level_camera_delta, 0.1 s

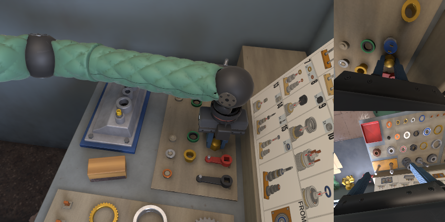R -90 201 -212, 0 100 0, 6 0 100, 110. L 145 584 391, 0 100 -1, 100 0 -7, 25. Base. Camera 601, 2 76 65, 100 -2 0

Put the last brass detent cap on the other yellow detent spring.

R500500500 L500492501500500500475
